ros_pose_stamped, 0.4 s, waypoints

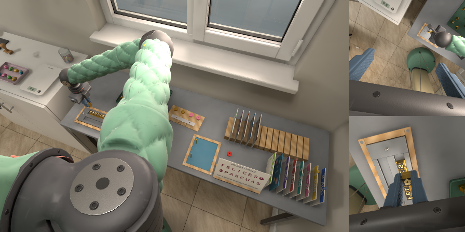R 665 219 857, -1 -1 -100, 95 -30 0, 15. L 678 426 1415, 0 0 -100, 0 -100 0, 110. Base. Camera 46 -337 1783, 51 7 -85, 7 -100 -4
right_pose: {position: {x: 0.6653, y: 0.2194, z: 0.8570}, orientation: {x: 0.807, y: 0.591, z: -0.004, w: 0.001}}
right_gripper: {position: 0.0150}
left_pose: {position: {x: 0.6775, y: 0.4262, z: 1.4151}, orientation: {x: 1.000, y: 0.000, z: -0.001, w: 0.001}}
left_gripper: {position: 0.1100}
base: {forward: 0.0000, left: 0.0000, turn_left: 0.000}

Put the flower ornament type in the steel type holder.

right_pose: {position: {x: 0.6585, y: 0.2453, z: 0.8216}, orientation: {x: 0.809, y: 0.588, z: 0.000, w: -0.001}}
right_gripper: {position: 0.0000}
left_pose: {position: {x: 0.6780, y: 0.4254, z: 1.4155}, orientation: {x: 1.000, y: 0.000, z: -0.001, w: 0.000}}
